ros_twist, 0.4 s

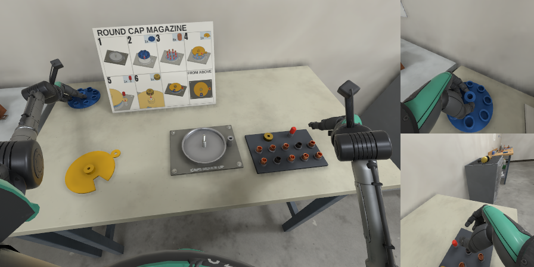R 522 -225 134, 61 35 -71, 49 -87 0, 14, tips 15 26 124, 15 67 125, 6 43 75, -10 40 66, -21 39 60. L 586 660 28, 58 -22 -78, -35 -94 0, 12, tips 15 -28 124, 15 -66 125, 6 -44 71, -10 -40 62, -21 -39 56. Base. Head 13 49. Camera 93 18 533, 61 15 -78, 23 -97 -1

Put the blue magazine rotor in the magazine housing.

right_twist: {linear: {x: 0.000, y: 0.000, z: 0.000}, angular: {x: 0.00, y: 0.00, z: 0.00}}
right_gripper: {position: 0.014}
right_thumb: {thumb_x: 0.000, thumb_y: 0.000, thumb_z: 0.000}
right_index: {index_x: 0.000, index_y: 0.000, index_z: 0.000}
right_middle: {middle_x: 0.000, middle_y: 0.000, middle_z: 0.000}
right_ring: {ring_x: 0.000, ring_y: 0.000, ring_z: 0.000}
right_little: {little_x: 0.000, little_y: 0.000, little_z: 0.000}
left_twist: {linear: {x: -0.121, y: 0.019, z: 0.065}, angular: {x: -0.02, y: 0.00, z: 0.01}}
left_gripper: {position: 0.000}
left_thumb: {thumb_x: 0.000, thumb_y: 0.000, thumb_z: 0.000}
left_index: {index_x: 0.000, index_y: 0.000, index_z: 0.000}
left_middle: {middle_x: 0.000, middle_y: 0.000, middle_z: -0.007}
left_ring: {ring_x: 0.000, ring_y: 0.000, ring_z: -0.007}
left_little: {little_x: -0.001, little_y: 0.000, little_z: -0.004}
cmd_vel: {linear: {x: 0.000, y: 0.000}, angular: {z: 0.000}}
head: {pan: 0.00, tilt: 0.00}
